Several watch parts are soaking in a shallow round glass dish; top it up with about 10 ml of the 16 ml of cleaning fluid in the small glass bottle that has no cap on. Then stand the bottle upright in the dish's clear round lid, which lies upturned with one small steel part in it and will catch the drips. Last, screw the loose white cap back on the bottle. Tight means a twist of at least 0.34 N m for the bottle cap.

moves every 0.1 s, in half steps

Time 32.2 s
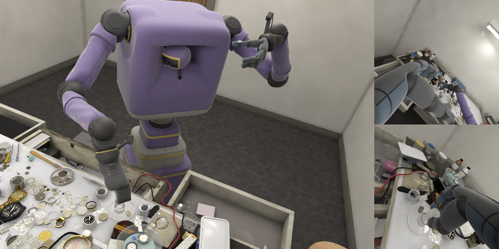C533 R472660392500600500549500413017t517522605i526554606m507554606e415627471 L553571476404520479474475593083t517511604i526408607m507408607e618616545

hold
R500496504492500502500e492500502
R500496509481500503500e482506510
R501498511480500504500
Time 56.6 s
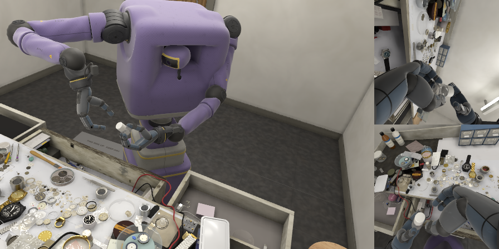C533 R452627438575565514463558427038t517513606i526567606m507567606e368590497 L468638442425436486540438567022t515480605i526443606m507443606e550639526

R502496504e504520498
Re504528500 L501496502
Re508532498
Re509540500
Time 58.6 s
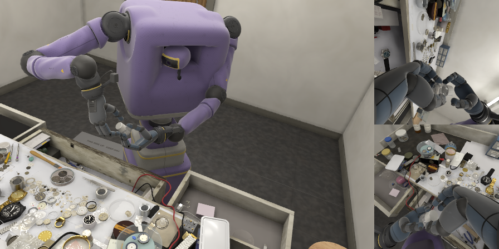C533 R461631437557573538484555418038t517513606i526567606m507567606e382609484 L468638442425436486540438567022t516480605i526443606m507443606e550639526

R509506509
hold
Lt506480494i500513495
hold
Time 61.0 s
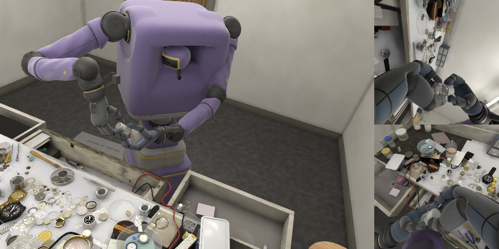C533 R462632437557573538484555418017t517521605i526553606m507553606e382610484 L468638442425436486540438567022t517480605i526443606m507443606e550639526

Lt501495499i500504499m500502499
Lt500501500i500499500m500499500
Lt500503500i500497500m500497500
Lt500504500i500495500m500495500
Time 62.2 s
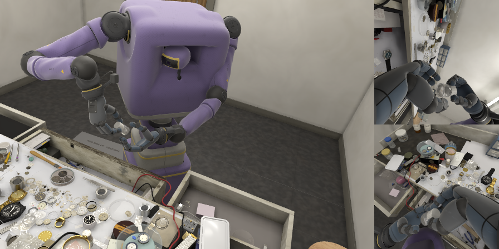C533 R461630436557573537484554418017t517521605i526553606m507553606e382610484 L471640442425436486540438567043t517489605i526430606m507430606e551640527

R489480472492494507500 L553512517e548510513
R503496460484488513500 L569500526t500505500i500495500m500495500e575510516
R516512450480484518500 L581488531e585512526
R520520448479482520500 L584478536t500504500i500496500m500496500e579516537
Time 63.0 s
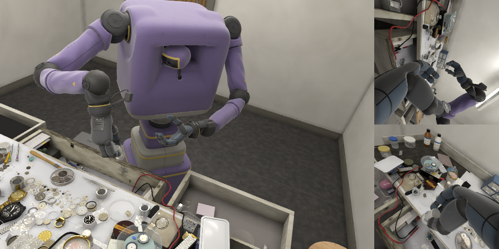C533 R465637413528593524494527404016t517521605i526553606m507553606e397613472 L500636453424436486540438568059t516497605i526422606m507422606e580645539

R521524447477482520500t503530488 L525492512
R522522449477482520500 L507496505501500502500
R521522450477484520500
R519524451478484519500
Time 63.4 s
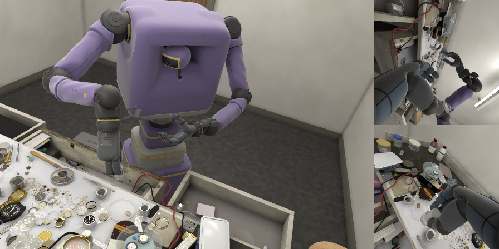C533 R469643400511599511505510401016t517521605i526553606m507553606e406615468 L502635454425436486540438567059t516497605i526422606m507422606e583645541

R518528458478484519500
R516534466480484518500
R512550475487490509500
R507562485t502527490i500481491m500489496
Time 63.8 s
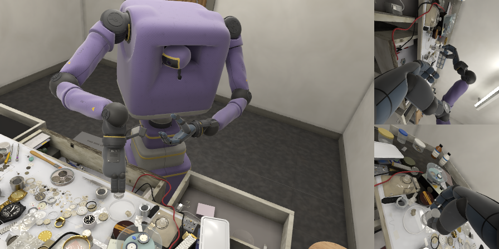C533 R471653392500600500513500401016t517521605i526553606m507553606e412618466 L502635454425436486540438567059t516497605i526422606m507422606e583645540

R502558495t502521493i500485493m500492497
R501542502
R500520504 L502496504
hold
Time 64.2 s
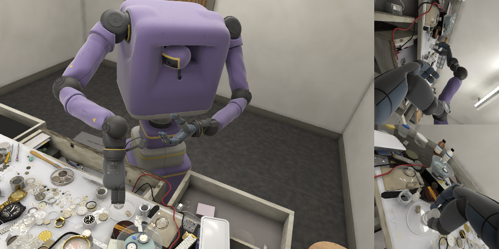C533 R471661392500600500513500401017t517521605i526553606m507553606e413621468 L502635454425436486540438567059t516497605i526422606m507422606e583645541

R501496502
R501496502
hold
hold
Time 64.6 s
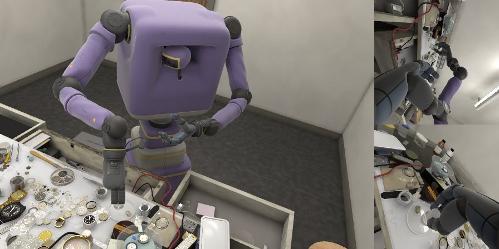C533 R471661392500600500513500401016t517521605i526553606m507553606e413621468 L502635454425436486540438567059t516497605i526422606m507422606e583645541

R501504502
R502512504497500499500
R502514504
R499510503
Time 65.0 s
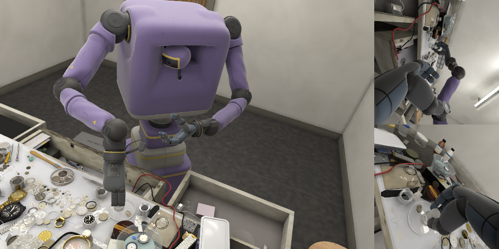C533 R472664392501600499513499401016t517521605i526553606m507553606e413622468 L502635454425436486540438567059t516497605i526422606m507422606e583645541

R499508503
R502508504t501517496i500488495m500493498
Rt500506499i500496498m500498499
R499500503t500499500i500501500m500501500
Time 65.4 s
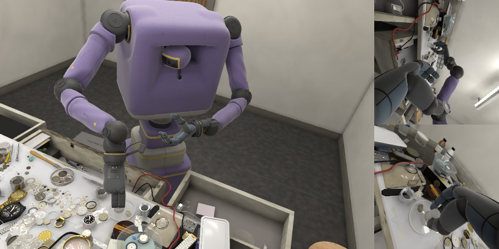C533 R472666392501600499513499401018t516520606i526553607m507553607e414623469 L502635454425436486540438567059t516497605i526422606m507422606e583645541

R499500503t500497500i500504500m500504500
Rt500496500i500505500m500505500
Rt500491500i500513500m500512500
Rt500494500i500510500
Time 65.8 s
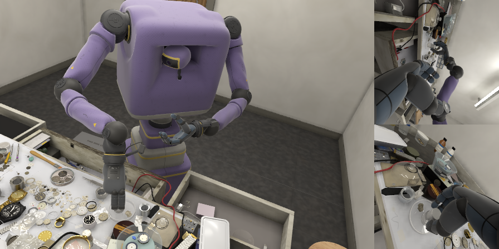C533 R472666392501600499513499401033t516514606i526562607m507562607e414623469 L502635454425436486540438567059t516497605i526422606m507422606e583645541

Rt501498500m500507500
Rt501502500i500502500m500502500
hold
hold
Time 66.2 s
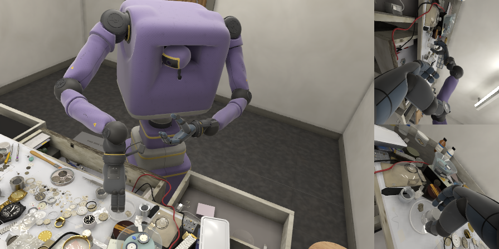C533 R472666392501600499513499401037t517514606i526566607m507566607e414623469 L502635454425436486540438567059t516497605i526422606m507422606e583645541

hold
R499474503t500498500i500502500m500502500
R500452504t500495500i500505500m500505500e494480489
R499438510e487474489
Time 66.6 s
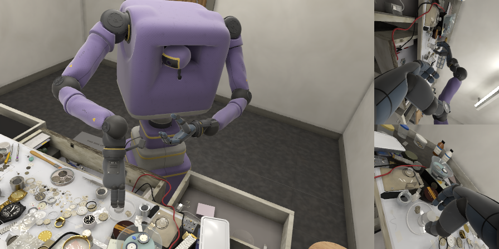C533 R471660392501600499513499401042t517512606i526569607m507569607e413621468 L502635454425436486540438567059t516497605i526422606m507422606e583645541

R494434519t500495500i500505500m500505500
R491436525t500496500i500504500m500504500
R489440526t500495500i500504500m500504500
R492452523i500503500m500503500
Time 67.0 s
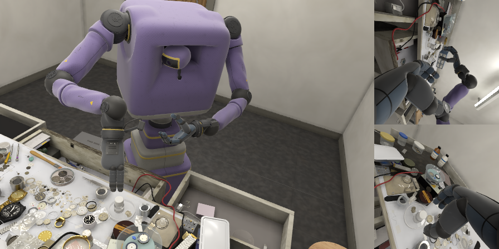C533 R469647397501600499513498401052t517507606i526574607m507574607e407617467 L502635454425436486540438567059t516497605i526422606m507422606e583645541

R494464519
R498480513
R498490505
hold
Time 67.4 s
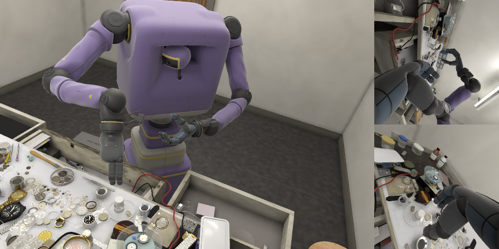C533 R469643399501600499513499401054t517505606i526575607m507575607e406615468 L502635454425436486540438567059t516497605i526422606m507422606e583645541

hold
hold
hold
hold
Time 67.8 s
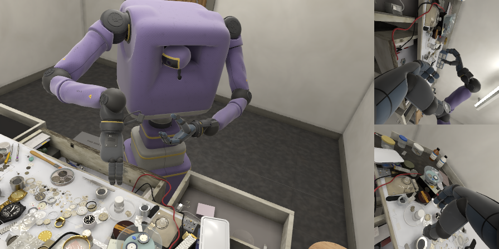C533 R469644399501600499513499401054t517505606i526575607m507575607e406615468 L502635454425436486540438567059t516497605i526422606m507422606e583645540

hold
hold
hold
hold
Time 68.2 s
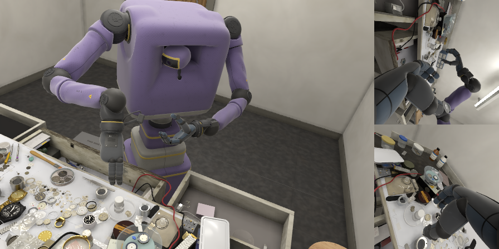C533 R469644399501600499513499401054t517505606i526575607m507575607e406615468 L502635454425436486540438567059t516497605i526422606m507422606e583645541

hold
hold
hold
hold
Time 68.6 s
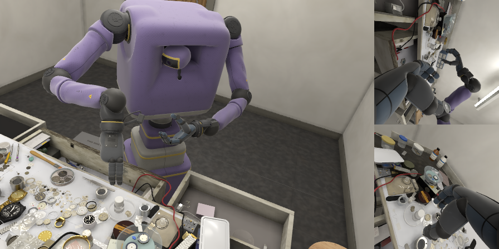C533 R469644399501600499513499401054t517505606i526575607m507575607e406615468 L502635454425436486540438567059t516497605i526422606m507422606e583645541

done
